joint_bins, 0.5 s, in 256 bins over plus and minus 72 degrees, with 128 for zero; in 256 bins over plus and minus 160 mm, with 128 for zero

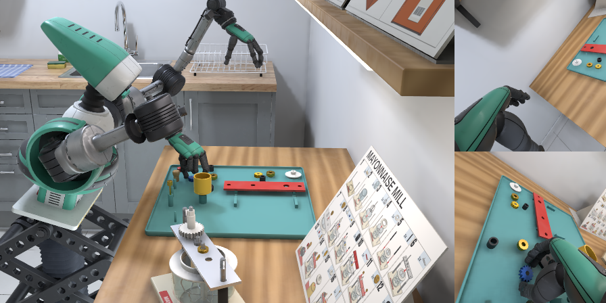R joints 135 16 -98 126 84 -99 131, 396 15 21, 0 1 -100, 91 -41 -1, 34, tips 15 22 124, 24 71 125, 6 71 125, -10 41 66, -21 40 60. L joints 118 58 -40 77 82 -112 -3, 529 395 293, 0 1 -100, -94 34 1, 96, tips 15 12 123, 21 -106 124, 4 -106 125, -13 -107 122, -28 -104 102. Torso joints 120. Base. Camera 575 -1439 640, -5 94 -35, 100 5 0

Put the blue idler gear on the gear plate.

128 128 128 128 128 128 128 19 128 132 128 128 122 128 128 122 128 128 128 128 128 128 128 128 128 128 128 128 128 128 255 128 128 128 128 128 128 128 128 128 128 128 128 128 128 128 128 128 128 128
